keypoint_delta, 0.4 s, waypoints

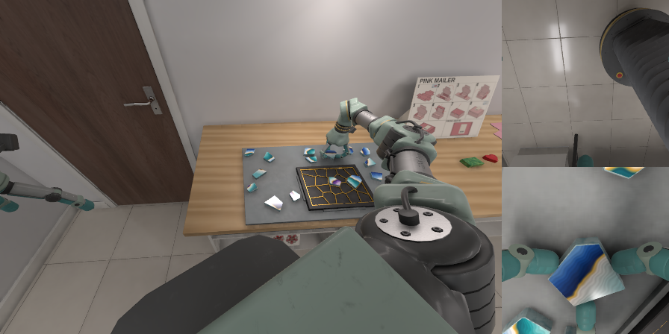R 379 594 608, 0 100 0, -2 0 -100, 48, tips 0 -32 133, 27 16 133, -27 16 133. L -380 295 124, 0 100 0, 86 0 52, 142, tips 0 82 147, 71 -41 147, -71 -41 147. Base. Head -31 48. Camera 611, 0 75 66, 100 0 0

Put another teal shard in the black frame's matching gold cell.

R500500500499499482500499518t500506500i490494495m510493495 L500500499499500501499500501 B500500500 E501500
